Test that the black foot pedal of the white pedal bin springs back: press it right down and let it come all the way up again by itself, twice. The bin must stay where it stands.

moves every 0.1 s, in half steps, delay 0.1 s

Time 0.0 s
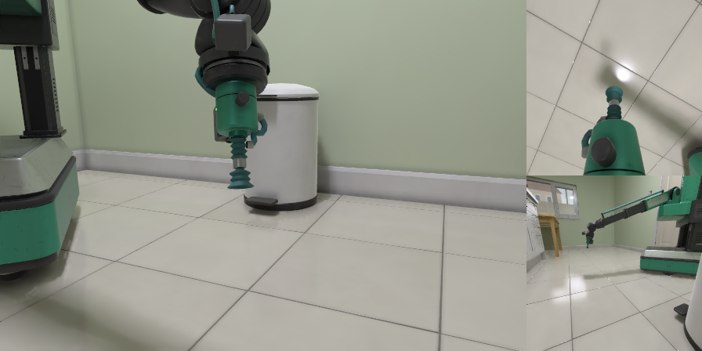C512 R495520337505593463405493471040e473466367

hold
R499494510500498498500
R499486526502496496500
R499476546503494494500
R497470560505492493500
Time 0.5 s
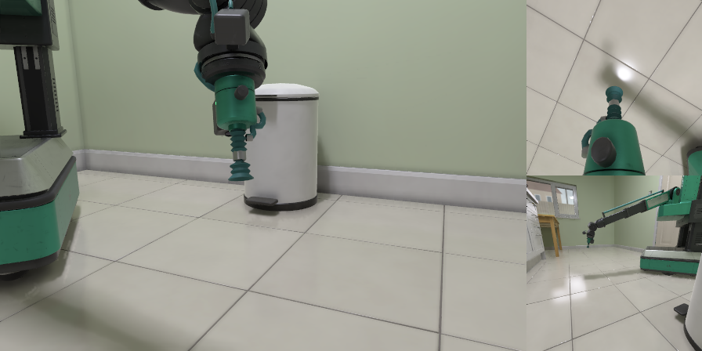C512 R495518341507593464405496469040e472464369

R495464576505488489500
R495458592508486485500
R496454600510484481500
R496454602512482481500
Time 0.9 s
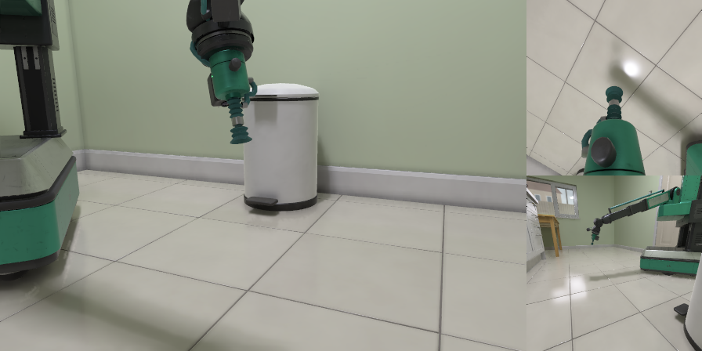C512 R494510358519593469408505461040e466457381

R496458602514482482500
R496462604515480480500
R496464604515480480500
R494466604514480482500
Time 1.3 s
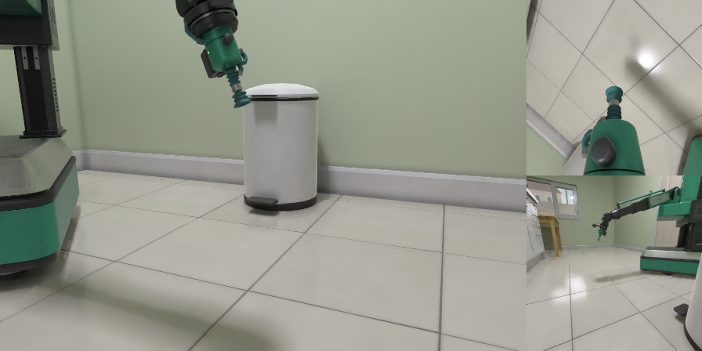C512 R493500382537591484418524449040e454448400

R495466606514480482500
R496470604514480484500
R495472608514480486500
R495476608514480488500
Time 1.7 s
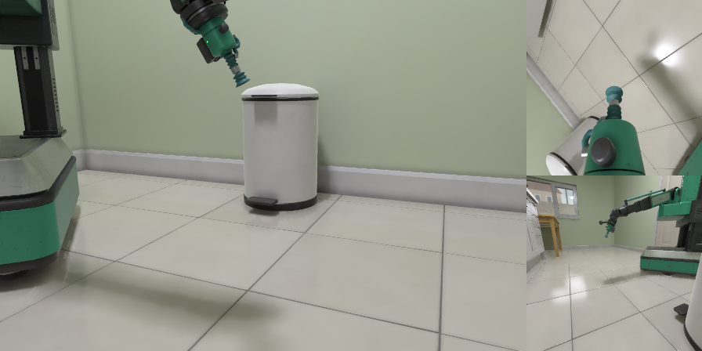C512 R493494402548588497428537442040e448444410

R495478610511480489500
R495480610509480493500
R495482608504480497500
R495486610502480498500
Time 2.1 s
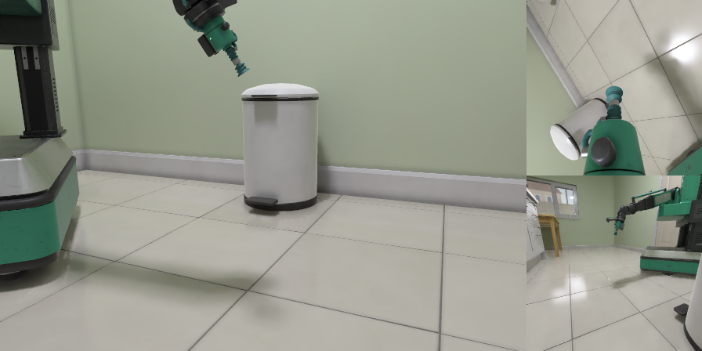C512 R492490425553584510439546435040e444441424

R495488608500482500500
R495490610500482500500
R495494610502482500500
R495498610502480500500
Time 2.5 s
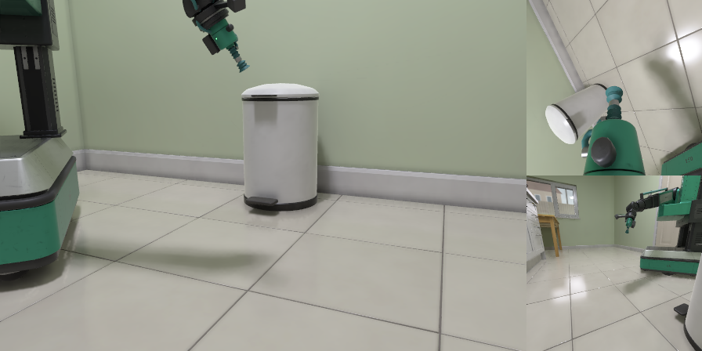C512 R491488448552584517449546427040e443439441

R495500610500480500500
R495502610500480500500
R495504610502482500500
R495508612502480500500
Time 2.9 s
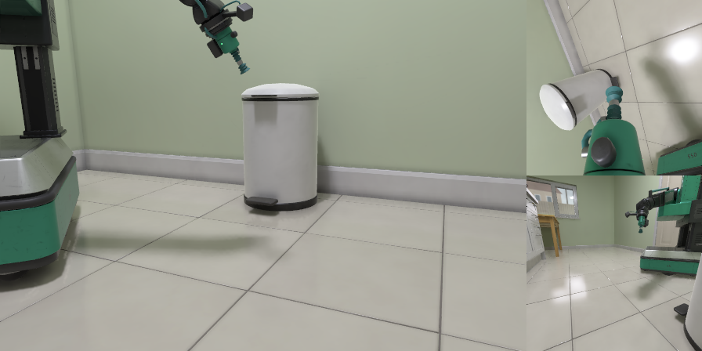C512 R490488472549584524460546421040e443439458

R495510608500482500500
R497514612500482500500
R495516606500482500500
R496516600502482500500
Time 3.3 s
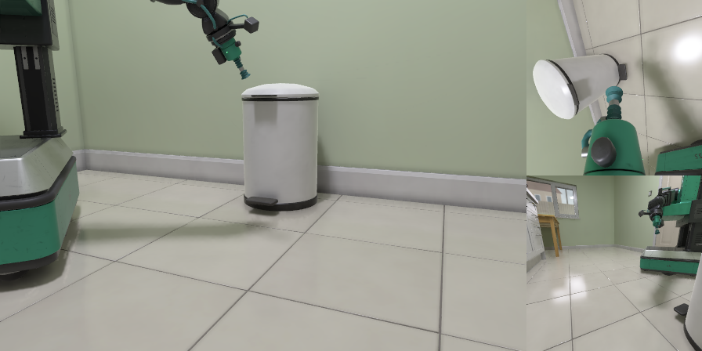C512 R489490495545584530470546416040e444440475

R496516586502484500500
R498514568500488500500
R498510554500492500500
R497508538502494500500
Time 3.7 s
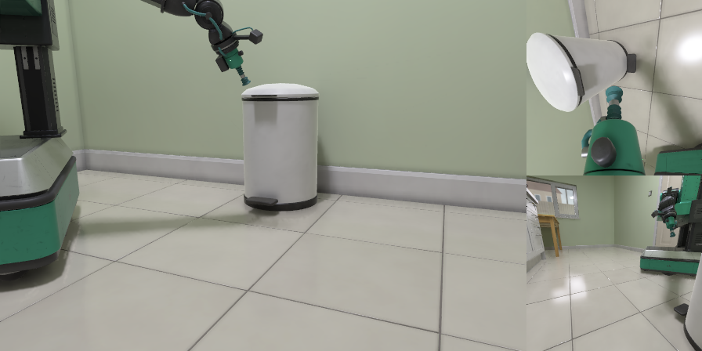C512 R489494512542584535479546414040e446444489

R497504522
R499502508
hold
hold
hold
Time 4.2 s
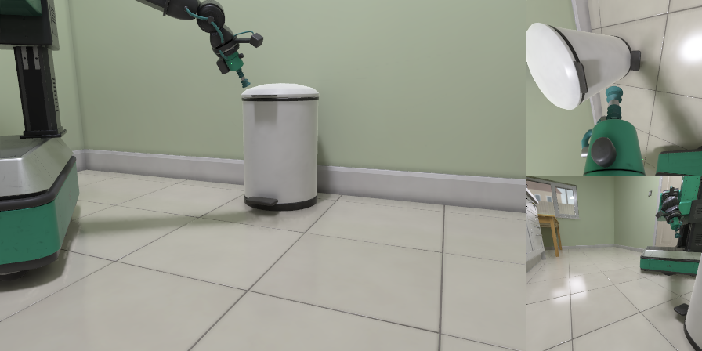C512 R489495516541584536481547414040e446445493

R500502500
R500508500e500508502
R500518500e500518500
R500528500e500530500
R500536500e500536502
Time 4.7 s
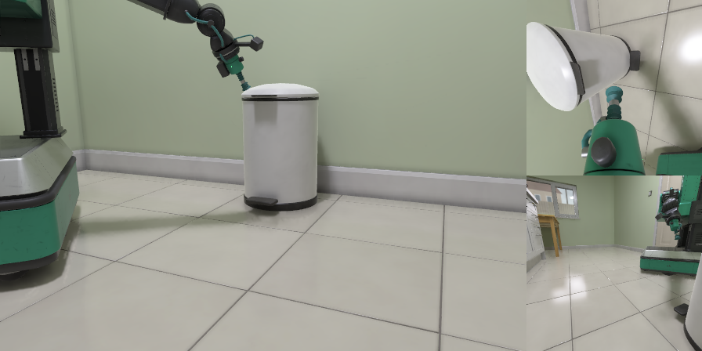C512 R489497516541584536481547414040e446447493

R500544500e500544500
R500552500e500552500
R500554500e500554500
R500548500e500548500
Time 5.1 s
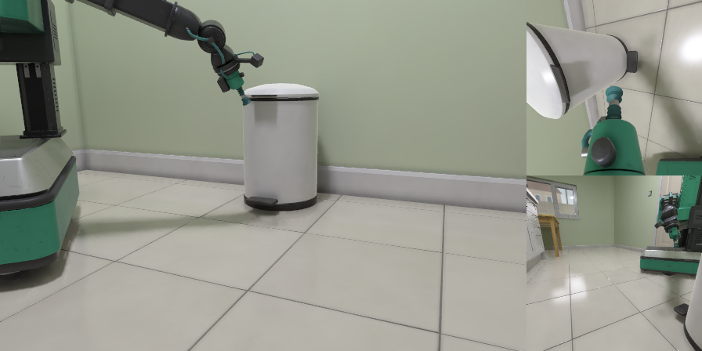C512 R489507516541584536481547414040e446456493

R500550500e502548500
R500546500e500546500
R500542500e500542500
R500534500e500534500
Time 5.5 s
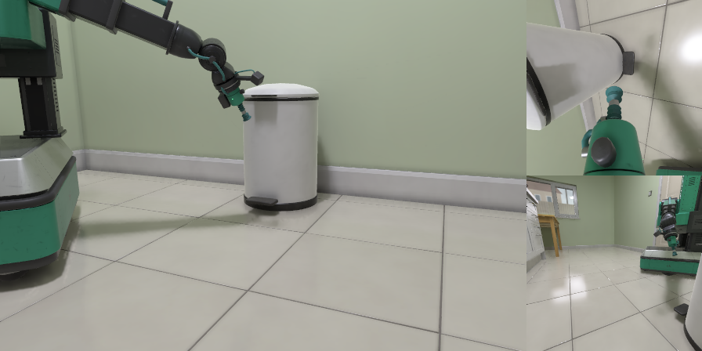C512 R489518516541584536481547414040e447467493

R500530500e500532500
R500536500e500538500
R500544500e500544500
R500540500e500540500
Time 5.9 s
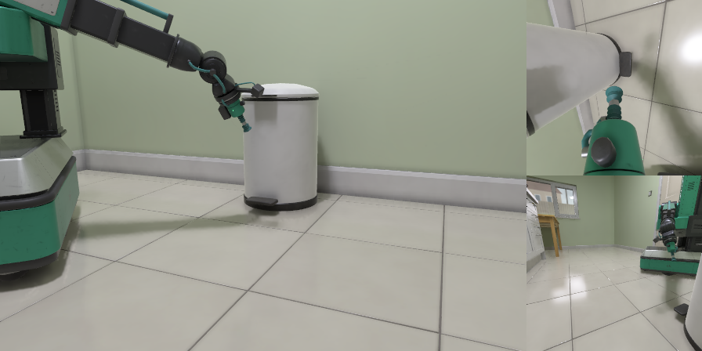C512 R489527516541584536481547414040e447477493

R500532500e500534500
R500536500e500538502
R500544500e500544500
R500544500e500544500
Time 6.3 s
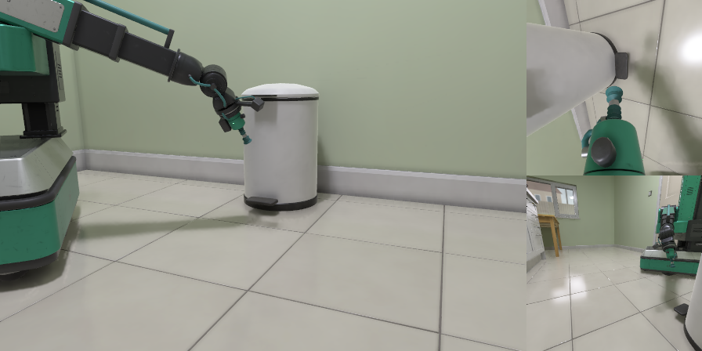C512 R489534516541584536481547414040e447483493

R500538498e500538500
R500538498e500538500
R500538500e500540502
R500542500e500542502
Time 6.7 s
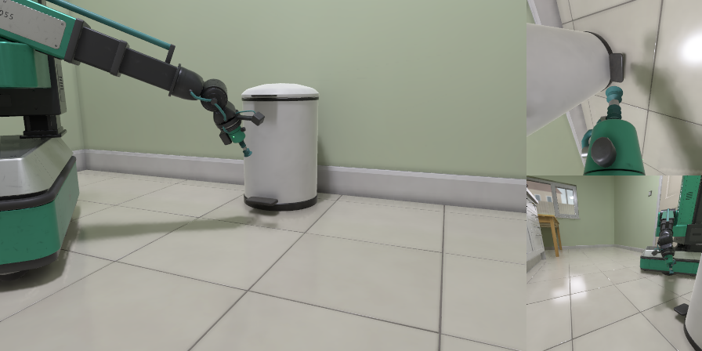C512 R489542516541584536481547414040e447491492

R500542500e500542502
R500540500e500540500
R500532500e500534502
R500536500e500538502
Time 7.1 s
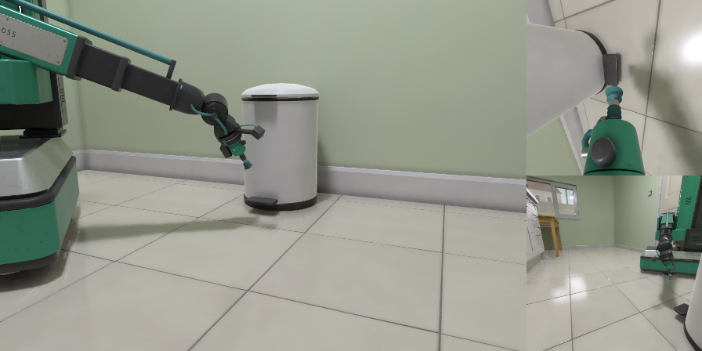C512 R489551516541584536481547414040e447500493

R500538500e500540502
R500532500e500534502
R500522500
R500512500
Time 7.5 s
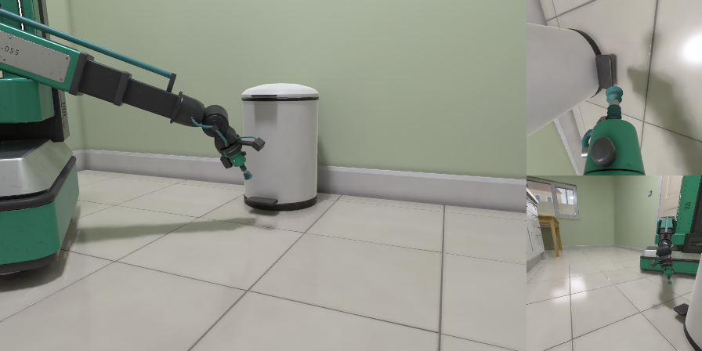C512 R489558516541584536481547414040e447507493

hold
hold
hold
R507508511497496508500
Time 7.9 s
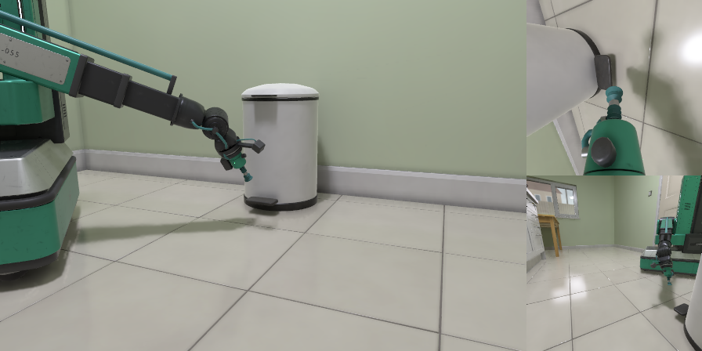C512 R489558516541584536481547414040e447509493

R516514522494492517500
R525518529493490523500
R526520531495490528500
R526524533495488528500
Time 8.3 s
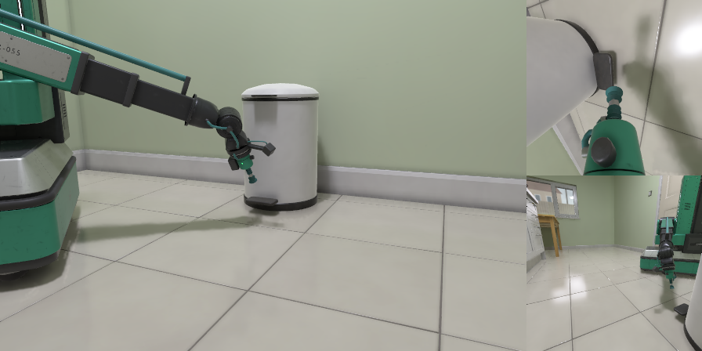C512 R492561521528589535480541411040e455509497

R526526533492488529500
R526530531492488529500
R524532531492488529500
R521536527492488529500
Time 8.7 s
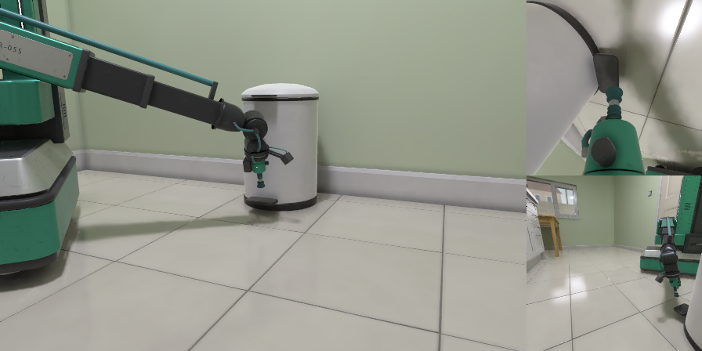C512 R498568528503595531480531407040e475514506

R517538522492488529500
R512540514495490526500
R505536507495492522500
R502536502
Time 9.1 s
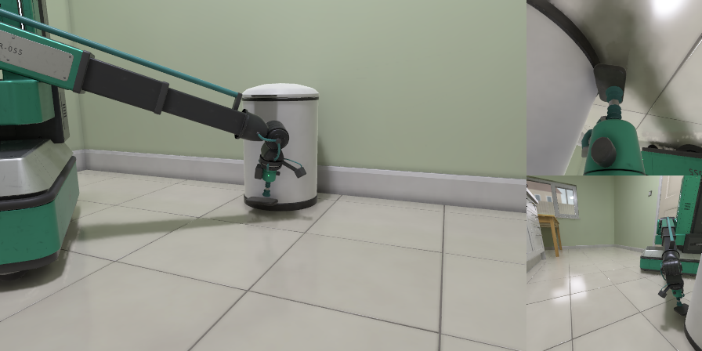C512 R501575531484595527482524405040e485520511

R500536502500498504500
R500536500
R500538498
R500544498
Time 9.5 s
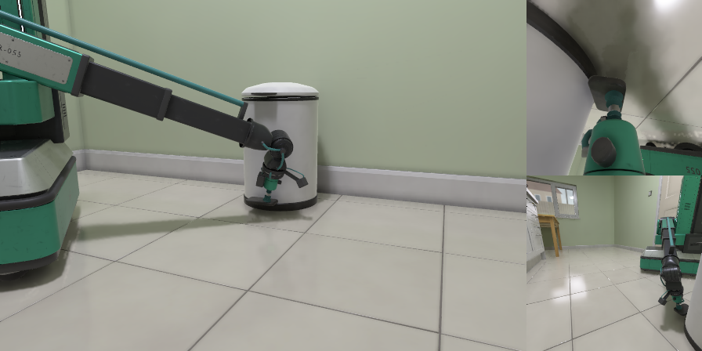C512 R501581532480594527482523404040e488526512

R500550498
R502546498
R502540496
hold
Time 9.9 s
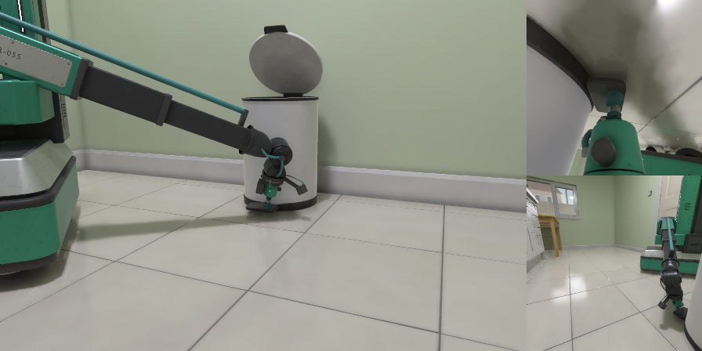C512 R501587532481595526482523404040e488532512

R502518498
hold
hold
R500514498
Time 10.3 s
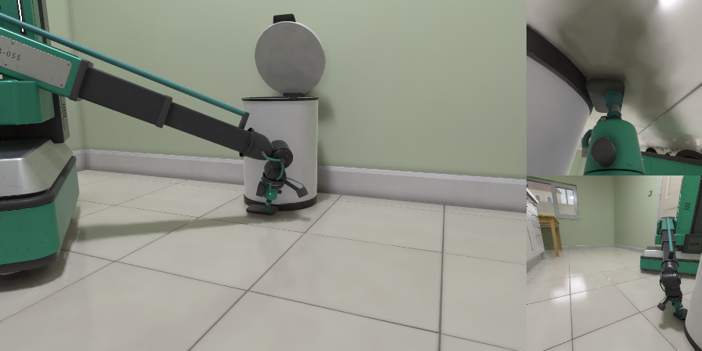C512 R501588532481595526482523404040e488532512

R500508498
R500498498
R502482498
R502464500
R500454500
R500452500
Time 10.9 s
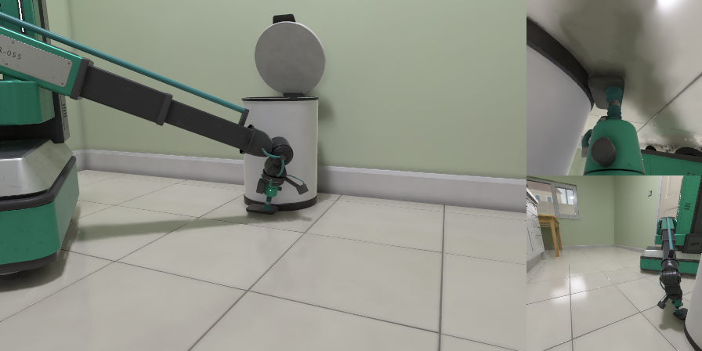C512 R501584531480594526482523404040e489529512

R500460500
R500466500
R500478500
R500490500
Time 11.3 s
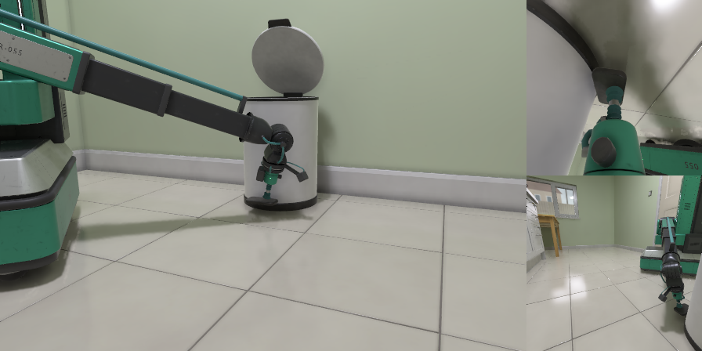C512 R501575532480594526482523404040e488521512

hold
hold
hold
hold
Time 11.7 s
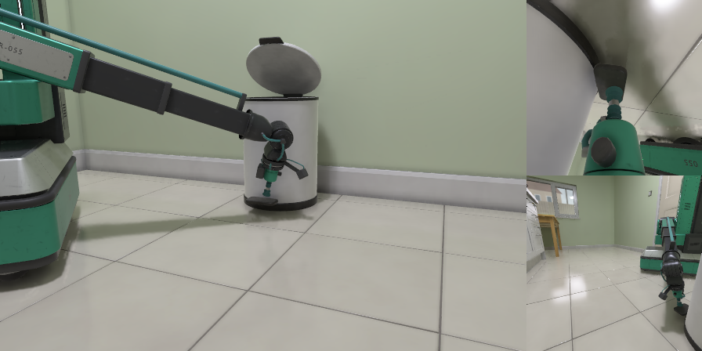C512 R501574532480594526482523404040e488520512

hold
hold
hold
hold
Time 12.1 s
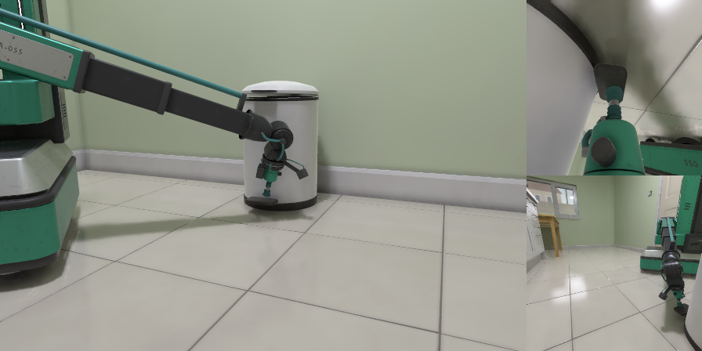C512 R501574532480594526482523404040e488520512

R500512500
R500524500
R500534500
R500534500
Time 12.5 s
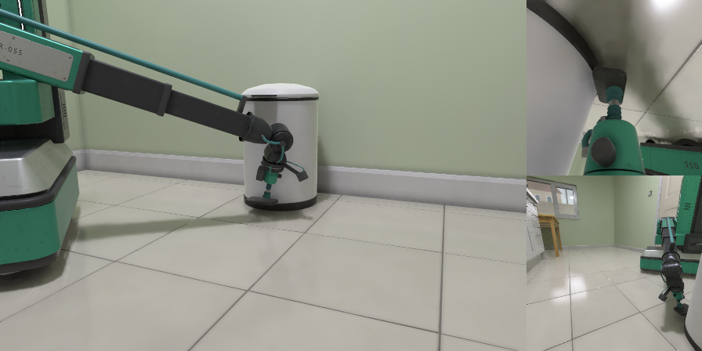C512 R501577532481594526482523404040e488524512

R500536500
R500538498
R500546498
R500548498
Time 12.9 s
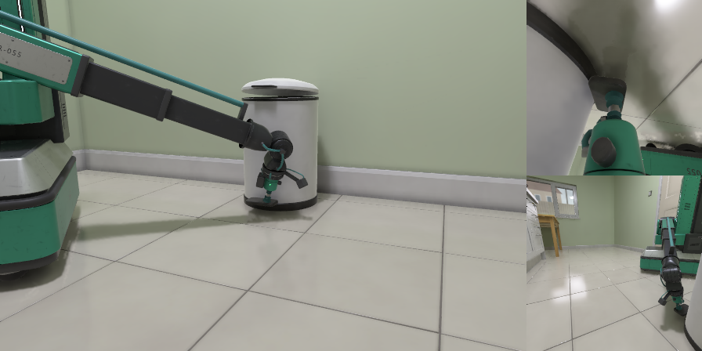C512 R501582532481595526482523404040e488528512

R500544498
R500538498
hold
hold
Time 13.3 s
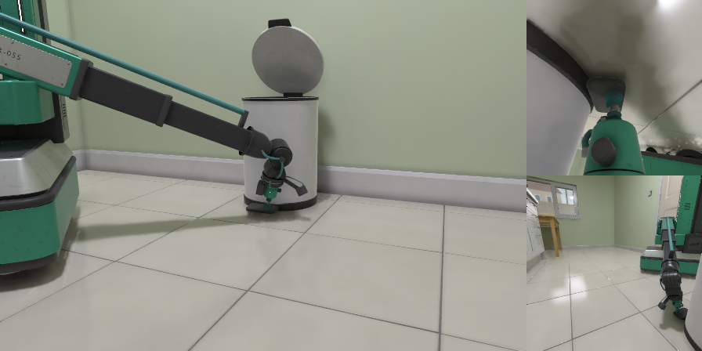C512 R501587532481595526482523404040e488532512

R502514498
hold
R500512498
R500502498
R500490498
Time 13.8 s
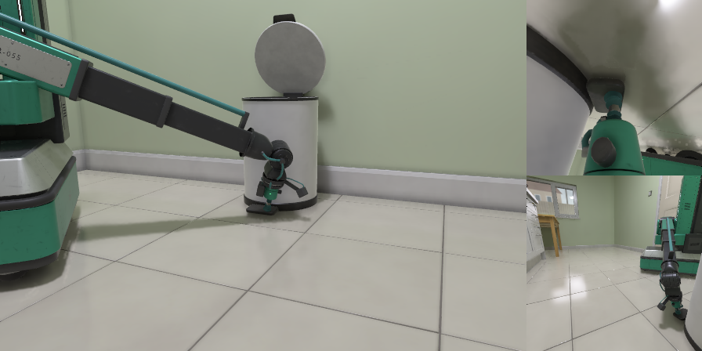C512 R501588532481595526482523404040e488532512

R500474500
R500460500
R500446500500500498500
R498440498501502494500
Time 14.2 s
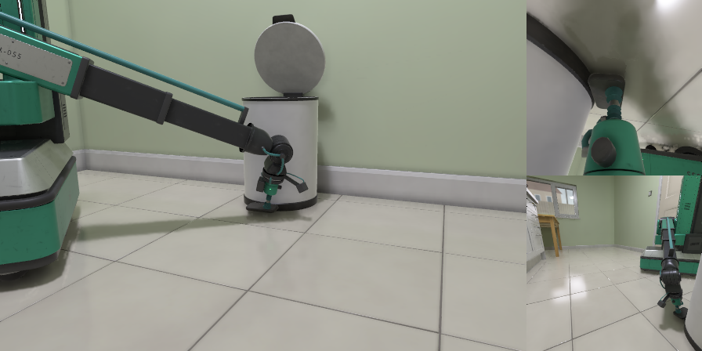C512 R501583531481594526482523404040e488528512

R493434489504508482500
R486432478507512473500
R478432467508514467500
R474438461508514467500
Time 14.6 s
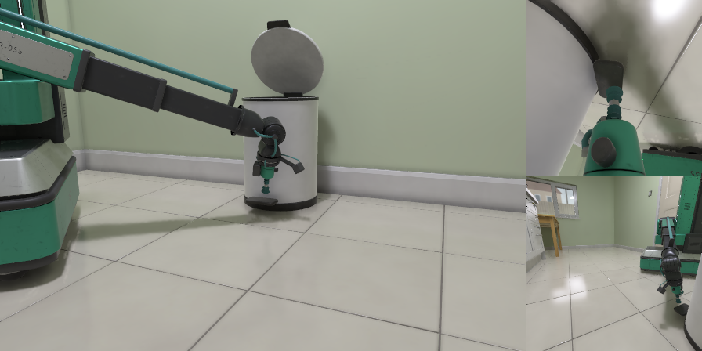C512 R500569529493595529481528406040e480515508

R473446458508512469500
R474454461508512471500
R478464463507510475500
R480468467505508478500
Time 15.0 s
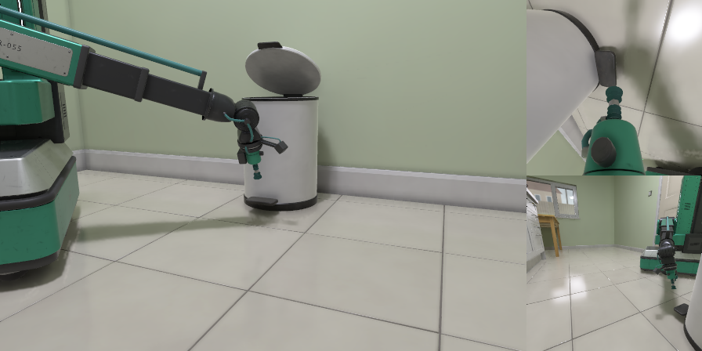C512 R494558521518592534479537409040e463505498

R483474474504508482500
R486480480504506486500
R491490487
hold
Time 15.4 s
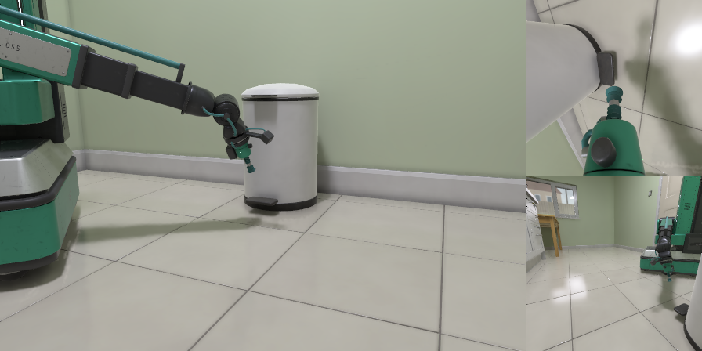C512 R490552515532588536480543412040e451501492

hold
hold
hold
hold
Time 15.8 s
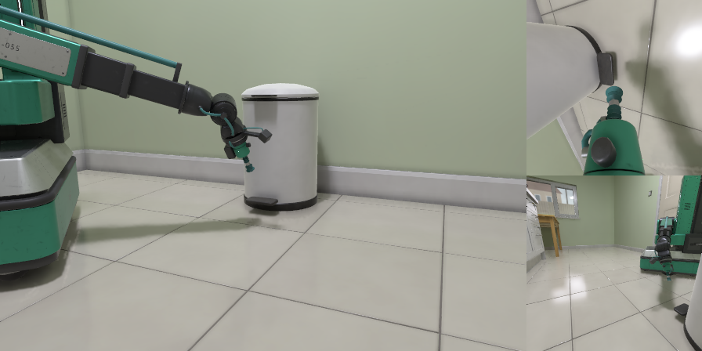C512 R490552515532588536480543412040e451501492

hold
hold
hold
hold
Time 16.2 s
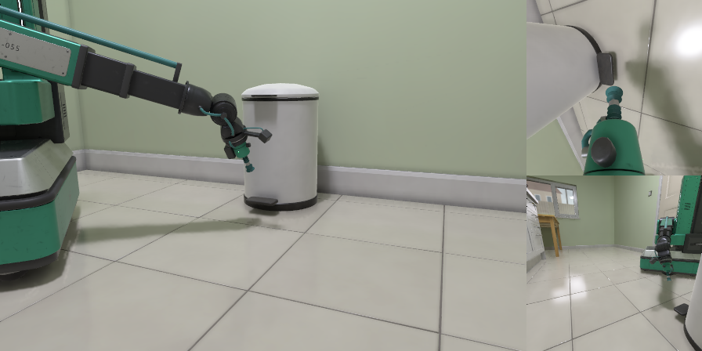C512 R490552515532588536480543412040e451502492

done
